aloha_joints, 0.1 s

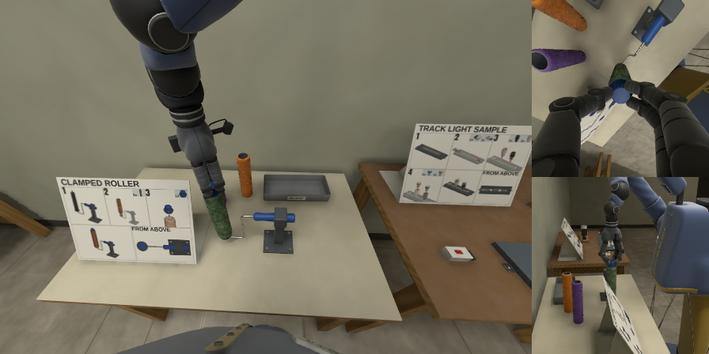R joints 141 -1 -105 121 -48 35 1, 437 208 1048, 0 0 -100, -79 -61 0, 18, tips 0 -23 176, 15 16 175, -15 20 177. Torso joints 567. Camera 139 11 1387, 71 11 -69, 16 -99 0
[2.459, -0.011, -1.831, 2.113, -0.843, 0.612, 0.011, 0.12, 0.000, -0.023, 0.176, 0.015, 0.016, 0.175, -0.015, 0.020, 0.177, 0.567]

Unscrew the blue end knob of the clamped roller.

[2.496, -0.019, -1.855, 2.117, -0.786, 0.624, -0.385, 0.02, 0.000, 0.002, 0.165, 0.015, 0.005, 0.171, -0.015, 0.003, 0.170, 0.567]
